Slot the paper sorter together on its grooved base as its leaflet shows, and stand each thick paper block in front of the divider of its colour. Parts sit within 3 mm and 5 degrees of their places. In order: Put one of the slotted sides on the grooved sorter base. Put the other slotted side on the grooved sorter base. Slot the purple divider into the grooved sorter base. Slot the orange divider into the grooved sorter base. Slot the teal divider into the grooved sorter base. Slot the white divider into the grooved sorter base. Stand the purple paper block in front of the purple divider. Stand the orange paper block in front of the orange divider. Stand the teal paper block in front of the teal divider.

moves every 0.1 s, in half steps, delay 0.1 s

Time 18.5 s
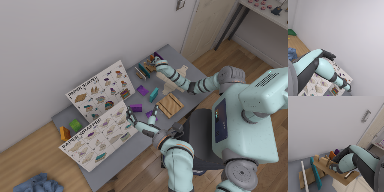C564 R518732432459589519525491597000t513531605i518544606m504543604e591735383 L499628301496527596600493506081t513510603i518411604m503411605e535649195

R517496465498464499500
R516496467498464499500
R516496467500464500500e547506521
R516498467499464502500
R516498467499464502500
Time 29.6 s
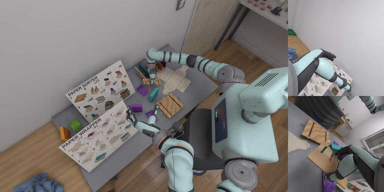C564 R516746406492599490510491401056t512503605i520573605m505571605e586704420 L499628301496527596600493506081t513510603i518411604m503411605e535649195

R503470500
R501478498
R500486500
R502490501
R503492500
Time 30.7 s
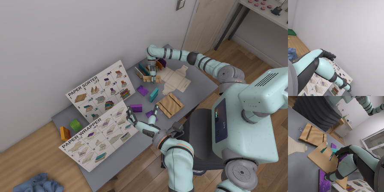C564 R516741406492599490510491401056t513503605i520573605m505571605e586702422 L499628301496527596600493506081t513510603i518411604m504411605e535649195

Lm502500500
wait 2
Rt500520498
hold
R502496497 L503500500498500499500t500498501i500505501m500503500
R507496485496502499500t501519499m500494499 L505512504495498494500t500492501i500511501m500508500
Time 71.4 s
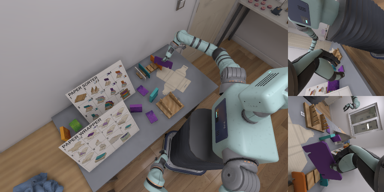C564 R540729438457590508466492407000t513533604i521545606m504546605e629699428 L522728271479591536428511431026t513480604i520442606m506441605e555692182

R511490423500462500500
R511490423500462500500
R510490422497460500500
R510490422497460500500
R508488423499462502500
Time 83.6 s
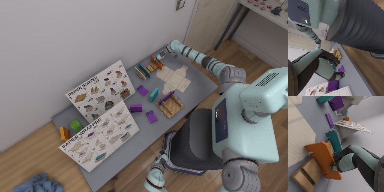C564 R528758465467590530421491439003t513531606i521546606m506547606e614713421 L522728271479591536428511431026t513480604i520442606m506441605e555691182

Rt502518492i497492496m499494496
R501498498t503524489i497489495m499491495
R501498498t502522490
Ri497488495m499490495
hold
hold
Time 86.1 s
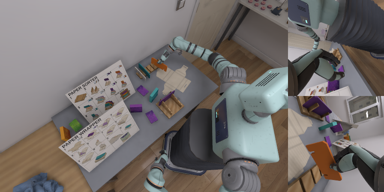C564 R533741442459590516449492414001t513533605i519546606m505546605e626707424 L522728271479591536428511431026t513480604i520442606m506441605e555691183

R522476426497462500500
R521476423497462500500
R520476425498462499500
R522476426498462499500
R522476426497460500500e495496504
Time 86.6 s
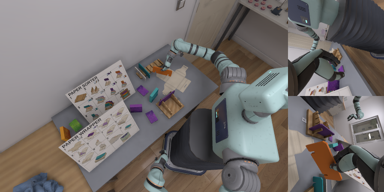C564 R538736423456590502478492403001t513533605i519546606m505546605e628704426 L522728271479591536428511431026t513480604i520442606m506441605e555691183

R520476425499460502500
R520476425500462500500
R520476425498462499500
R521476423497462500500
R520476425497462500500
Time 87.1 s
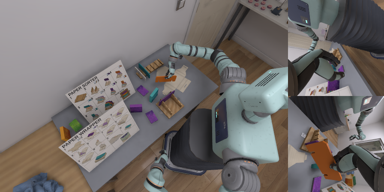C564 R543729400459590485518492402001t513533605i519546606m505546605e625701428 L522728271479591536428511431026t513480604i520442606m506441605e555691182

R520476425498462499500
R520476425500462500500
R520478425499462502500
R520484427497464500500
R517514438498468499500
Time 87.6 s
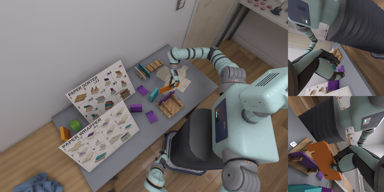C564 R547724379466590471550492414000t513533605i519546606m505546605e615699429 L522728271479591536428511431026t513480604i520442606m506441605e555691182

R511546453500476500500
R508554473499488502500e492546474
R504548491
R503534500500500500500
R503520500
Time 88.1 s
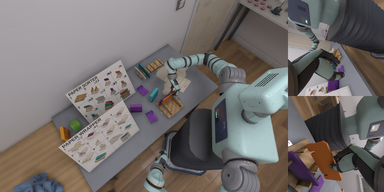C564 R549736371471589466562491422001t513533605i519546606m505546605e613708424 L522728271479591536428511431026t513480604i520442606m506441605e555691182

R503510500
R502506501
hold
hold
hold
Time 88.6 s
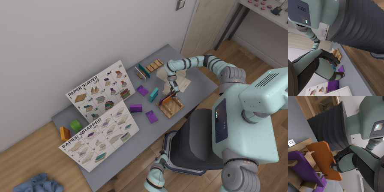C564 R549739371471590467562491422001t513533605i519546606m505546605e613709424 L522728271479591536428511431026t513480604i520442606m506441605e555691182

R503500500500498500500
R503504502500494500500
R503506502500492500500
R502508501500494500500
R503508500
R503508500
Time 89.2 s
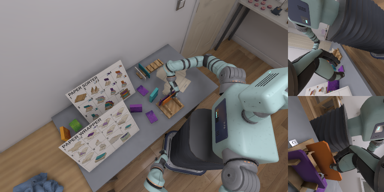C564 R549741371473590465566491425001t513533605i519546606m505546605e612710423 L522728271479591536428511431026t513480604i520442606m506441605e555691182

R503508500
R503508500
R503508500
R501508498
R501508498
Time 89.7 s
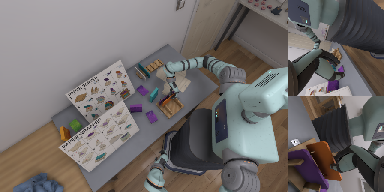C564 R550744371473590465566491425000t513533605i519546606m505546605e613712422 L522728271479591536428511431026t513480604i520442606m506441605e555691182

R502508501
R502508501
R503506500
R503506500
R501508498
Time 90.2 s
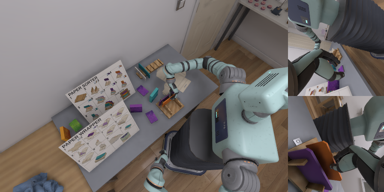C564 R550747371473590465566491425000t513533605i519546606m505546605e613713421 L522728271479591536428511431026t513480604i520442606m506441605e555691182

R501508498
R502508501
R502508501
R503508500
R503508500
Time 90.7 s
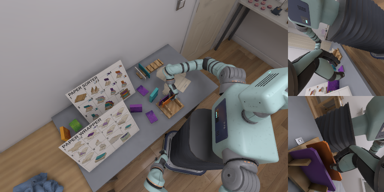C564 R550750371473590465566491425000t513533605i519546606m505546605e614714420 L522728271479591536428511431026t513480604i520442606m506441605e555691182

R501508498502500501500
R502508497505500504500
R504508498506500505500
R504506498508500506500
R504506498510500507500e509512489
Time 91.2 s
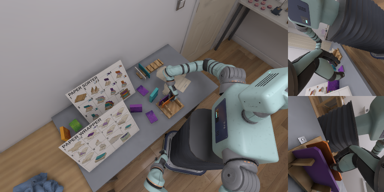C564 R550753371470590468566495425000t513533605i519546606m505546605e615716419 L522728271479591536428511431026t513480604i520442606m506441605e555691182

R503508500508500509500
R503508500507500508500
R504508498506500505500
R501506498
R501502498502500501500
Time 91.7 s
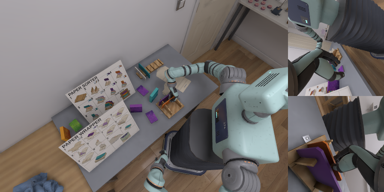C564 R550756371465590475566504425000t513533605i519546606m505545605e617719416 L522728271479591536428511431026t513480604i520442606m506441605e555691182

hold
hold
R502502501t502511496i499494498m500496498
Rt500501500i500500501m500499500
R503502500505500504500t500499500i500501500m500501500
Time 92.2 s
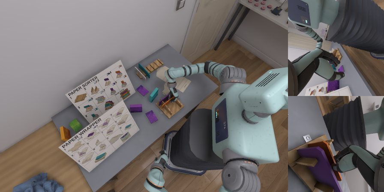C564 R550756371465590475566505425002t513532605i519546606m505546605e617719416 L522729271479591536428511431026t513480604i520442606m506441605e555691183

R504500498510500507500t500499500i500501500m500502500
R505496496511500509500t500498500i500504500m500502500
R505494496510500510500t500498500i500503499m500503500
R505494496510500510500t500493499i500512499m500509500
R505488496510500507500t500492499i500511498m500509500
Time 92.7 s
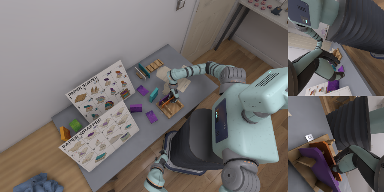C564 R550756370458589484565518426009t513527605i519549606m505550605e619719416 L522728271479591536428511431026t513480604i520442606m506441605e555691182

R505472496506500505500t500494499i501509499
R500456503t500497500i501503500
R487440520497512500500
R472434539493526500500e495470526
R459458560490540500500e507488510
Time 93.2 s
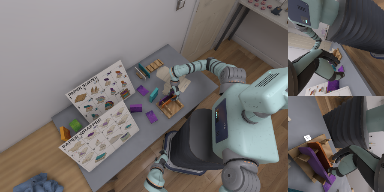C564 R548744375455588489557519420023t513521605i520558606m505557605e618713421 L522729271479591536428511431026t513480604i520442606m506441605e555692183

R448486578489552501500
R444502586489556501500
R442506586490556503500
R442506586490556503500
R442504586488556503500e489520484
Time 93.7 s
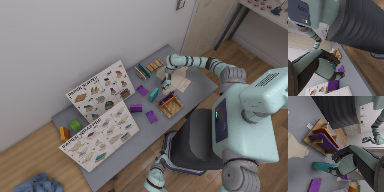C564 R532743398452587503511510401023t513521605i520557606m505557605e619714420 L522728271479591536428511431026t513480604i520442606m506441605e555691182

R442504586489556504500e481520483
R442506586490558503500e475516486
R440504585490558503500e469512488
R441504583490556503500e463510489
R440504585490558503500
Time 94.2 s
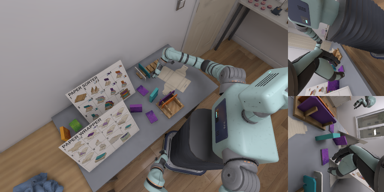C564 R516745423456588518459498409023t513521605i520557606m505557605e611718417 L522728271479591536428511431026t513480604i520442606m506441605e555692182

R443506585489558501500
R446512577492552501500
R452520569493546502500
R468530548496532502500
R485536523497518500500
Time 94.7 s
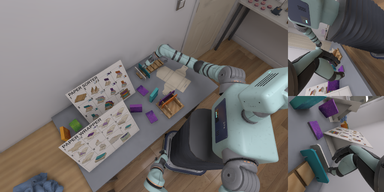C564 R503750443465589528425491435023t513521605i520557606m505557605e599718415 L522728271479591536428511431026t513480604i520442606m506441605e555691182

R496530509500510500500
R500520503
R501512498
R501506498
hold
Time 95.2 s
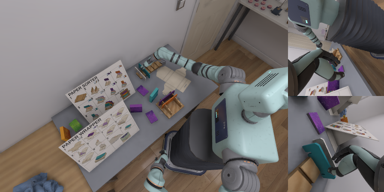C564 R503756445466590529422490438023t513521605i520557606m505557605e597719413 L522728271479591536428511431026t513480604i520442606m506441605e555691182

hold
hold
R501510498t500506500i500494500m500496500
R501520498501500498500
R501520498t500506500i500493500m500496500
R501516498t500505500i500493500m500495500
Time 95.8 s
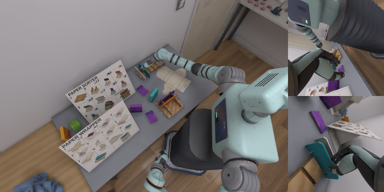C564 R503760445467590530422491438013t513527605i520552606m505553605e597720412 L522728271479591536428511431026t513480604i520442606m506441605e555691182

R501510498t500505500i500493500
Rt500505500i500493499m500495500
R503500500t500505500i500494499m500495500
Rt500500499i500498499m500495500
Rt500500499m500495500
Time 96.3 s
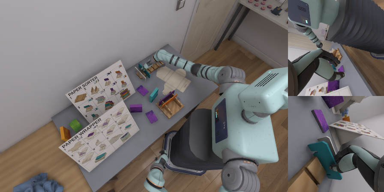C564 R502762444467590530422491438003t513530605i521545606m505547605e596720412 L522728271479591536428511431026t513480604i520442606m506441605e555691182

Rt500507498i499496499m500499499
Rt502516495i498493498m500497498
Rt503524491i497489496m500494495
Rt503524490i496487495m499491495
Rt503522490i496487494
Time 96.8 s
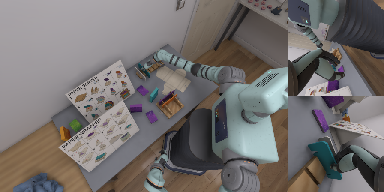C564 R502762445467590530422491438001t513533604i521545606m506547605e596720412 L522728271479591536428511431026t513480604i520442606m506441605e555692182

Rt503521491m499490495
hold
hold
Rt505521491i499489495
hold
Rt505521491
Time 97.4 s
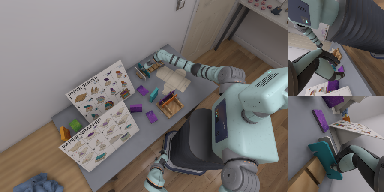C564 R502762445467590530422491438000t512533604i520545606m505546605e596720412 L522728271479591536428511431026t513480604i520442606m506441605e555691182

hold
Ri496488496
hold
hold
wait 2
R503482500
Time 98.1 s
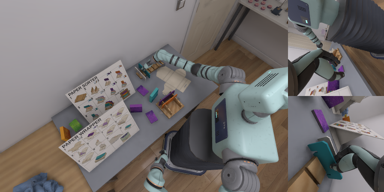C564 R502762445467590530422491438000t513533605i521545606m505546605e596720412 L522728271479591536428511431026t513480604i520442606m506441605e555691182

R503460500
R501432498
R502410497e505480519
R506398492500496500500
R511400486500492500500
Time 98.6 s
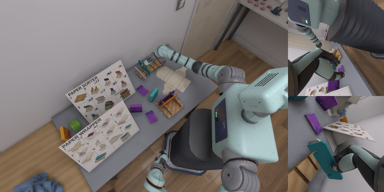C564 R503746444467590530422492438000t513533605i521545606m505546605e599716417 L522728271479591536428511431026t513480604i520442606m506441605e555691182

R526430467500480500500
R540462448499468502500
R547482438499464502500
R547492438500462500500
R546498437498462499500
